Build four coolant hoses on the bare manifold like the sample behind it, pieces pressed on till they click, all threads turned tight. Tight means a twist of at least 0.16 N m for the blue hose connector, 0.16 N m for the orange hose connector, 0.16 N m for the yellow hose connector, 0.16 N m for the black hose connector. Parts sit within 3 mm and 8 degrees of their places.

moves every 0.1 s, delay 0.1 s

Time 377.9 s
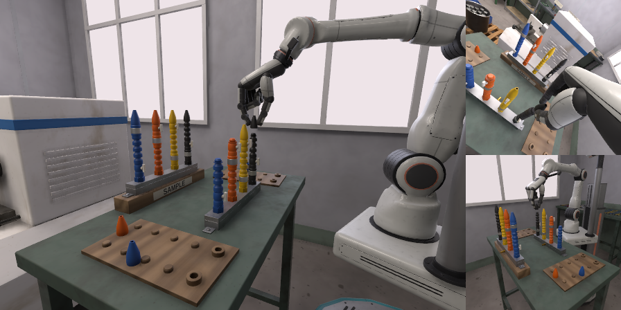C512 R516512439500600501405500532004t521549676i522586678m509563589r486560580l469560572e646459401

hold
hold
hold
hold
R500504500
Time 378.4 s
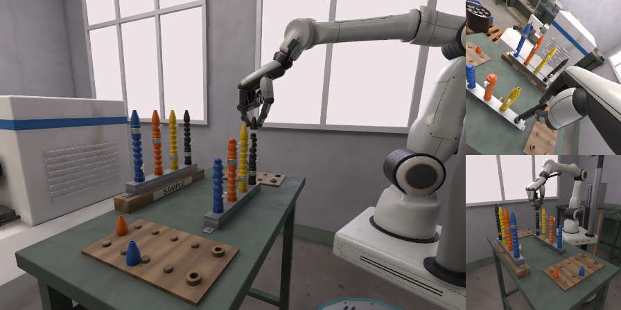C512 R516512439500600500405500531004t521549676i522586678m509563589r486560580l469560572e647459401

R499508500
R500509501
R501508501
R501508500
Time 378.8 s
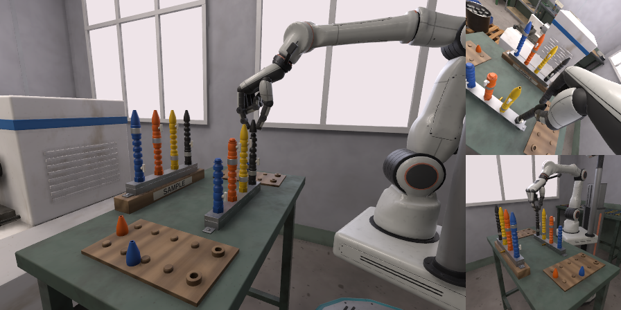C512 R515515439500600500405500531004t521549676i522586678m509563589r486560580l469560572e646459402

R500508500
R501508500
R501510500
R501513501
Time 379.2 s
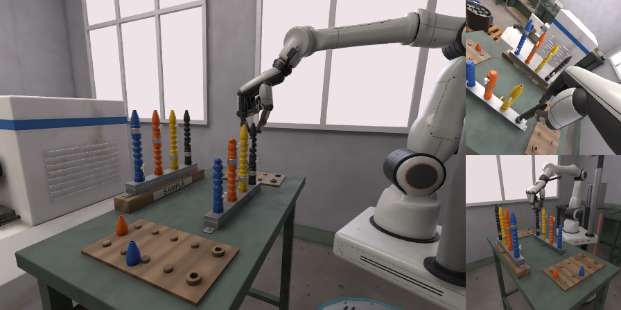C512 R515517439499600500405499531004t521549676i522586678m509563589r486560580l469560572e647459401

R501515501
hold
hold
R500508500
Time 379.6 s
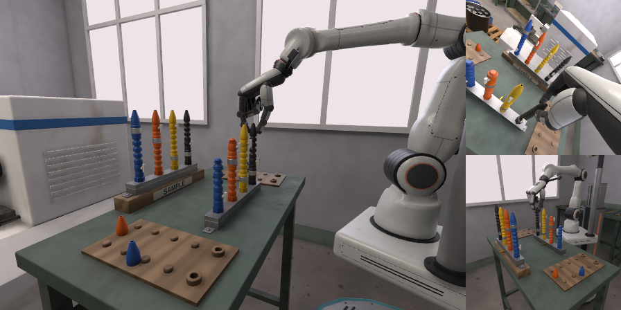C512 R515518439498600501405498531004t521549676i522586678m509563589r486560580l469560572e647459401

R500503500
R500500501
R501498501
hold
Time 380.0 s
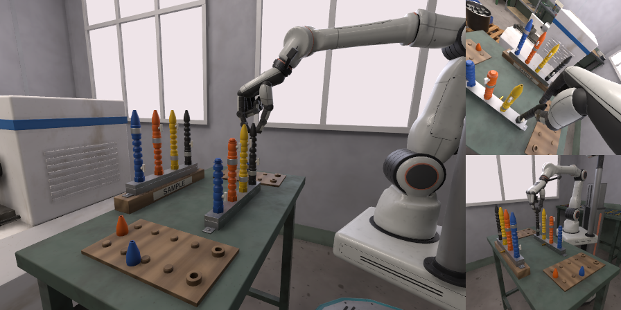C512 R515518439500600500405500531005t521549676i522586678m509563589r486560580l469560572e647459401

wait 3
Rt501513496i502487496
R500500501t500501500i500499500
Rt500499500i500501500
R501498500t500499500i500502500
R501487500t500499500i500502500
R501474502t500498500i499502500
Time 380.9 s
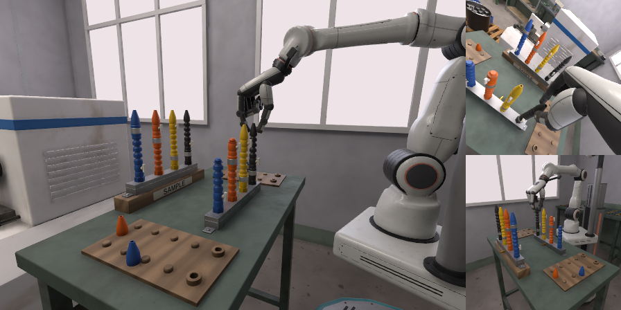C512 R515517439500600500405500531008t521546676i522588678m509563589r486560580l469560572e647459401

R501469508t500492500i499507500m500501504r500499502l501498504
R500474517t500496500i499502500m500499506r500497509l500498504
R500490531t501493500i500506500m499499511l501497508
R501509543t500495500i500504500m499499509r500499505l500499505
